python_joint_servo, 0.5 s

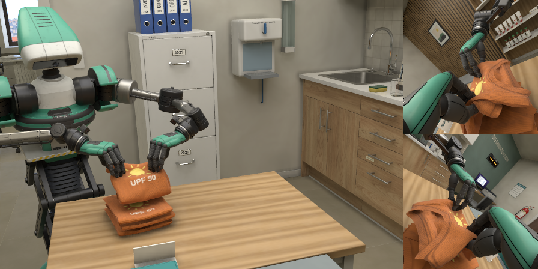R joints 85 36 -83 102 -136 34 -140, 577 60 165, 32 32 -89, 63 63 45, 2, tips 15 36 125, 23 54 127, 3 53 127, -13 49 122, -27 49 109. L joints 84 46 -74 63 140 -70 -79, 600 168 162, 4 -44 -90, -12 89 -45, 2, tips 16 -35 125, 22 -53 126, 3 -52 127, -13 -49 123, -27 -49 110. Torso joints 228. Base. Camera 1783 -343 641, -83 49 -28, 52 85 -4
right.servo_j([1.480, 0.620, -1.450, 1.786, -2.366, 0.593, -2.449])
right.gripper.move(0.002)
right.move_thumb(0.015, 0.036, 0.125)
right.move_index(0.023, 0.054, 0.127)
right.move_middle(0.003, 0.053, 0.127)
right.move_ring(-0.013, 0.049, 0.122)
right.move_little(-0.027, 0.049, 0.109)
left.servo_j([1.460, 0.802, -1.300, 1.103, 2.450, -1.214, -1.370])
left.gripper.move(0.002)
left.move_thumb(0.016, -0.035, 0.125)
left.move_index(0.022, -0.053, 0.126)
left.move_middle(0.003, -0.052, 0.127)
left.move_ring(-0.013, -0.049, 0.123)
left.move_little(-0.027, -0.049, 0.110)
torso.move(0.228)
base.move(0.000, 0.000, 0.000)

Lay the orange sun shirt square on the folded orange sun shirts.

right.servo_j([1.507, 0.617, -1.474, 1.718, -2.277, 0.538, -2.531])
right.gripper.move(0.000)
right.move_thumb(0.019, 0.072, 0.107)
right.move_index(0.019, 0.031, 0.116)
right.move_middle(0.005, 0.040, 0.120)
right.move_ring(-0.013, 0.047, 0.122)
right.move_little(-0.028, 0.050, 0.109)
left.servo_j([1.469, 0.735, -1.296, 1.015, 2.438, -1.224, -1.378])
left.gripper.move(0.000)
left.move_thumb(0.020, -0.071, 0.108)
left.move_index(0.019, -0.030, 0.115)
left.move_middle(0.005, -0.039, 0.120)
left.move_ring(-0.013, -0.047, 0.122)
left.move_little(-0.027, -0.050, 0.110)
